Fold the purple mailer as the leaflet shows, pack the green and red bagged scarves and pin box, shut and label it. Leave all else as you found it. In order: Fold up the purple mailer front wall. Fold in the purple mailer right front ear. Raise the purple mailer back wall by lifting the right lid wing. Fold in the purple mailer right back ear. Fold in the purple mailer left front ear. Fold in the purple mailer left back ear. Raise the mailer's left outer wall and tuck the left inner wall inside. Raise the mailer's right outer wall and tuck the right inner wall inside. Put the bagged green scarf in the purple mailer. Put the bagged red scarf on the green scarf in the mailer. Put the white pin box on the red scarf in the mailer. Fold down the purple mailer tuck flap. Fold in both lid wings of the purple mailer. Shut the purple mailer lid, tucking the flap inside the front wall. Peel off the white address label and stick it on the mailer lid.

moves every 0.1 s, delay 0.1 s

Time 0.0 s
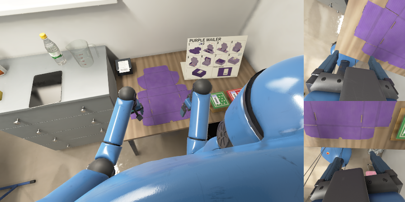C560 R551689344500600500591500542094e541655269 L471698341500600500591500542094e453646263

hold
B501497499
B502490498
B504479496
B506469494
B509460491
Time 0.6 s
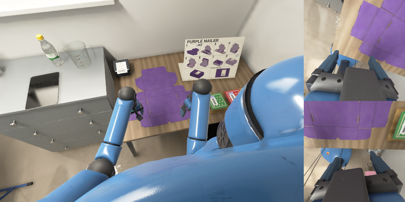C560 R552688345501600501591499542094e542655270 L472698342501600500591499542094e453646264

B510453490
B511447489
B511443488
B512441487
B512442487
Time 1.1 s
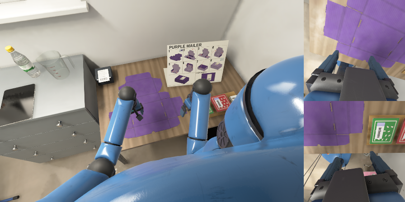C560 R551689344500600500591500542094e539655267 L471698341500600500591500542094e450646261

B511444488
B510446489
B510451489
B509458490
B507466493
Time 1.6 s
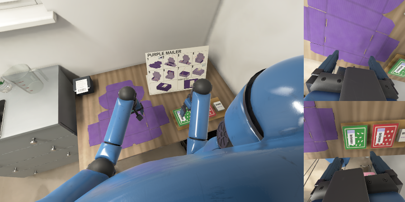C560 R551689344500600500591500542094e538655267 L470698341500600500591500542094e450646261

B505475495
B503485497
hold
hold
hold
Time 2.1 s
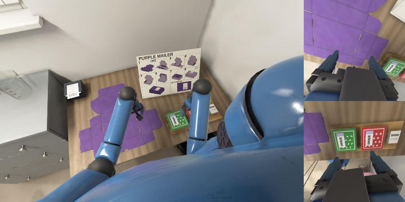C560 R551689344500600500591500542094e540655269 L470698341500600500591500542094e452646263

hold
hold
hold
B500500500
R500505500e500505500 L500505500e500505500
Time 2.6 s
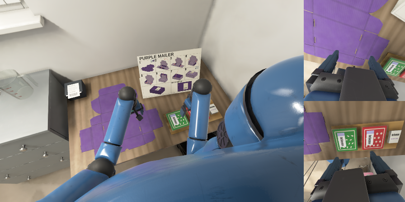C560 R551689344500600500591500542094e541655269 L471698341500600500591500542094e452646263

R499512499e500513500 L499512499e500513500
R499519499e500519499 L499519499e500519500
R500524500e500520498 L500524500e500521499
R500524500e500520499 L500524500e500521499
R500521500e500520499 L500522500e500520500
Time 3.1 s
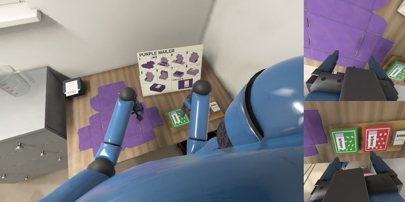C560 R551690344500600500591500542094e541654269 L471699341500600500591500542094e453645263

R500520500e500520500 L500520500e500520500
R500520500e500520500 L500519500e500520500
R500519500e500520500 L500519500e500520500
R500516500e500520501 L500517500e500520500
R500510500e500518502 L500511500e500518501
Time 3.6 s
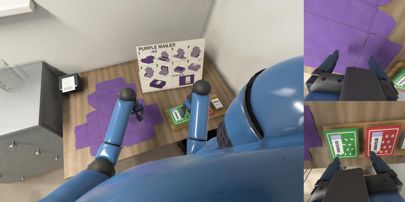C560 R551690344500600500591500542094e541654269 L471700341500600500591500542094e453645263

R500504500
hold
hold
hold
hold
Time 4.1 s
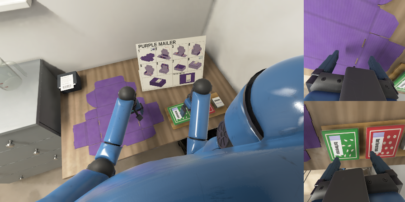C560 R551689344500600500591500542094e541655269 L471698341500600500591500542094e453646263

R478501499500501500496 L491500482501513503481
R456502498 L481499464503526506500
R448502497500501500500 L477499457504531507500
R448502496500502500500 L477499457503531508500
R449502497500502501500 L477500458503531508500
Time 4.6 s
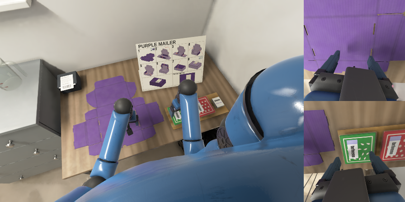C560 R533690344501600500591499541090e542655268 L463698326493600506600507506080e449652249

R449503499500502501500 L478500459503531508500
R449503499500502501500 L478500459503531508500
R448503499500502501500 L478499458503531508500
R448502498500502501500 L477499458503530508500
R448502498500502501500 L477500458503530508500
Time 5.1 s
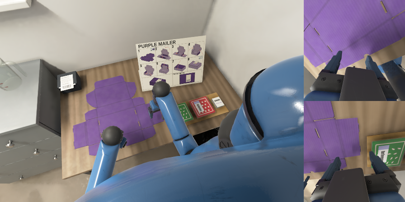C560 R505691343501600500593499537090e540655273 L451697303485597519584523451075e442655218

R448502498 L478500459503531508500
R448502498500502501500 L478499459503531508500
R448503499 L478499459503531508500
R448503499500502501500 L480500461502529507500
R449502498 L488500476501518504500
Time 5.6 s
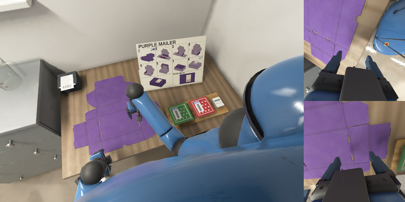C560 R477693342500600500594500534090e531654283 L438697280487593533539536415075e440645184

R451505498500502501500 L496500492
R462520500
R475532501
R488527500 L500500501
R497516500
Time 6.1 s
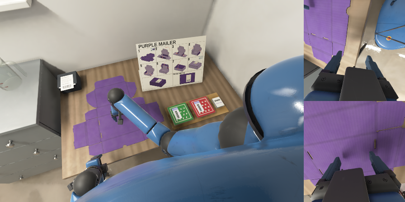C560 R457703340500600500595500532090e519650290 L436697276489593535529537412075e445640175

R500510500
R501509500500500500500
R500506500
hold
hold
R500505500 L500501500501500500500
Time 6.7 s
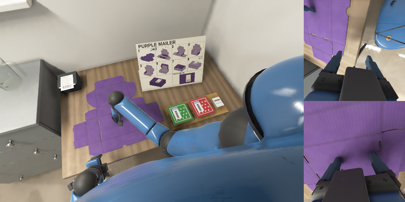C560 R456707341500600500595500532090e518650290 L436697276488593535529537412075e445641176

R500506500
R500506495 L499501500
R499506490 L499502501500500501500
R500506486
R500506484 L500501500501500500500
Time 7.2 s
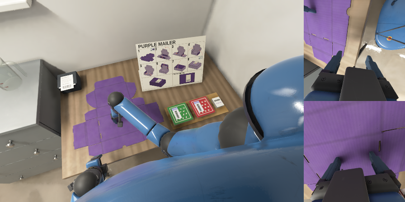C560 R456707339500600501595500532090e518650289 L436697276488592536529538412075e444640175

R500506483 L500501499
R501506484
R501506484 L500501500
R500506484 L500501500501500500500
R500506485 L500501500
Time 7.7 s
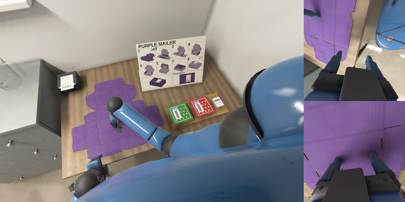C560 R456707333500600501595500532090e521652286 L436698276488592537529539413075e444640175

R501507484 L500501499
R501506484 L500501500
R501506484 L500502500
R500506484 L500501500501500501500
R500506484 L500501500
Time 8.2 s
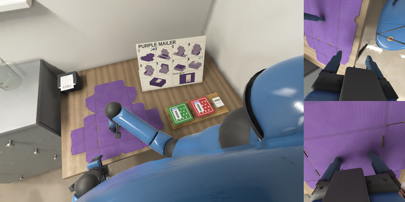C560 R455707326500600501595500532090e523652283 L436699276488592538529540413075e443639174

R501506484
R501506484 L500501500
R501506484 L500501499501500500500
R501506484 L500502499
R501506484
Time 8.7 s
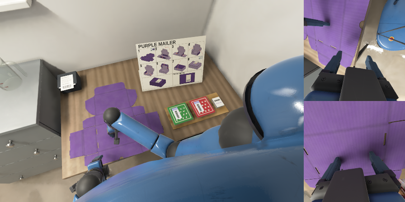C560 R454707319500600501595500532090e524653280 L437699276487591539529541414075e442639173

R501506484 L500501500
R501506485 L500501500501500500500
R501506485 L499501500
R501506489
hold
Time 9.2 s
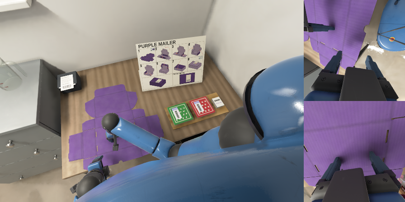C560 R454707312500600501595500532090e526654278 L436700275487591540529542414075e442638172

L500500500
hold
L500500500500501500500
L499500500
R501506497 L497500499500502500500
R501506493 L497500499500503500500
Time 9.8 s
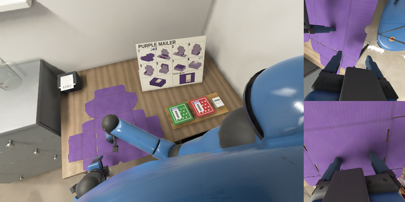C560 R454707311500600500595500532090e526654278 L436700275487591540528542414075e443638172

R501506487 L497500499500503500500
R501506484 L497500499500503500500
R501506485 L497499499500502500500
R502506490
L499500500
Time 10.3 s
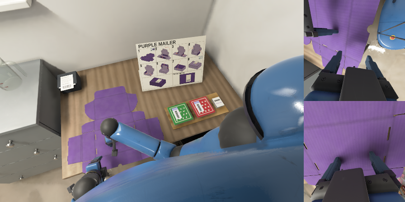C560 R454707306500600501595500532090e528654276 L435700275489591541524542412075e448638172

R502506497
hold
L500501501
R502507497 L499508504500501500500
R502508497 L498516507
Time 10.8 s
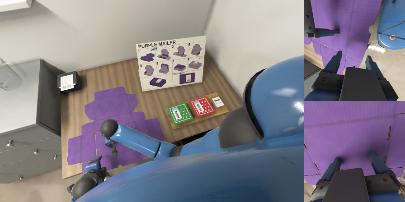C560 R454707305500600500595500532090e528654276 L435700275489591541524542412075e449638172

R502509498 L497519508
R502510498 L497515509
L498501508
L499488506
L498482505
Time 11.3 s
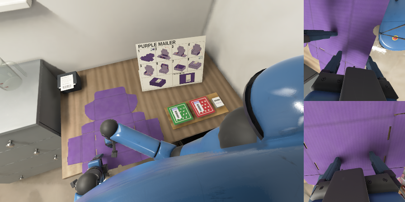C560 R453707305500600501595500532090e528654276 L434707279489591541523542412075e449641177

L498480507
L497480510
L497480512
L496482514
L496484515
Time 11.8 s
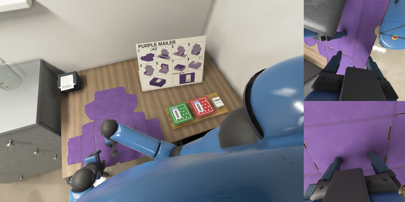C560 R453707306500600501595500532090e528654277 L433697282490591540523541412075e450643180

L496486517500500500500
L495488519499500500500
L495492520498500499500
L495496520496500499500
L494500520496500499500
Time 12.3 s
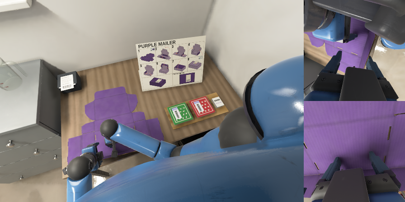C560 R453707306500600501595500532090e528654277 L431691290490592538523539411075e449648190

L494503520496500498500
L495506520496500498500
L495509519497500499500
L495511517497500499500
L496513515497500499500
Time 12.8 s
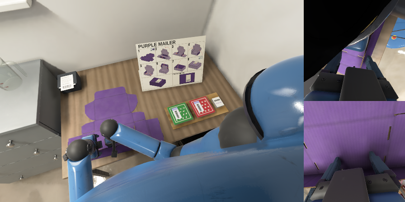C560 R453707306500600501595500532090e528654276 L428693300493595530524530408075e447653206

L497511511499500500500
L497509510
hold
hold
R502510497500500500460 L500505496504500501460
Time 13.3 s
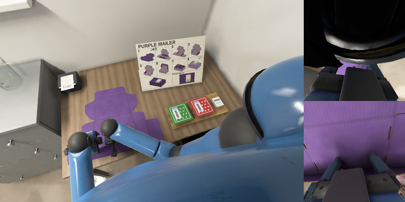C560 R453707306500600500595500532090e527654277 L428694302494597523524523406076e446654213

R502510498500500500460 L503503483503500501460
R502510498500500500460 L506508474502500500460
L507513472501500500460
R502510498500500500471 L507516472500500500460
R504506502501499501500 L506515475500500500460
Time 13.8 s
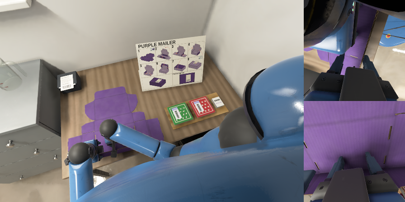C560 R453707305500600500595500532061e527654277 L430697291494597524524524406051e448651200

R508489514506492508500 L503510485500500500463
R514469527511484516500 L501503495
R525458525512481518500
R537460514512483516500
R548470500509488511500
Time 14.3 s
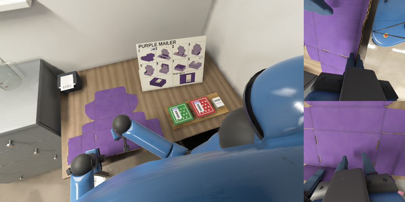C560 R460696313480597510586512550046e541655271 L433701284494597524524525406007e450648191

R555479488506492507500
R558483483504493505500
R557486480503494504500 L500501500
R547497470503496503500
R535512463502497502500
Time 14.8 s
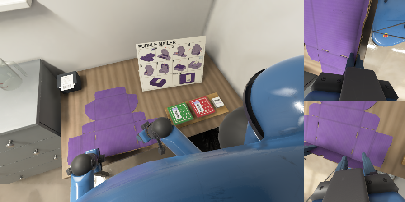C560 R489683308463592516573518566046e569648247 L432701284494597524524525406007e449648191

R519535474
R506551493500501500500
R499537513497507501500
R495514526494513502500
R487503527493517503500
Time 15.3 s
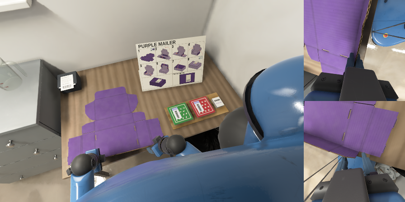C560 R498699299461591517574519565046e579639236 L432701284494597524524524406007e449648191

R479501523492519503500
R473501513492520503500
R470501503492518503500
R469501494494514503500
R470501487496510502500
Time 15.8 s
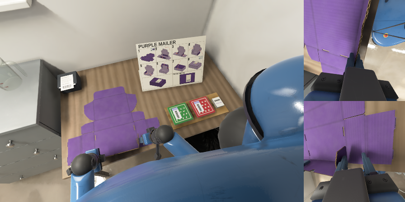C560 R487701309462591517589531533046e569647247 L432701284493597524525525406007e449648191

R476500479
R483500475
R491500483
hold
R500500499
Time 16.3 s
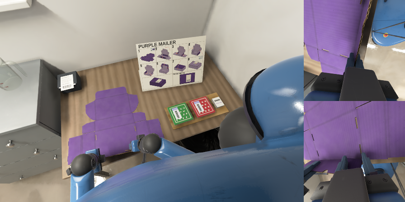C560 R475701299462591517591534523045e571649258 L432701284494597524523525406007e450648191

hold
R502497502500500500495
R511483515
R519468528
R519459531498499503500
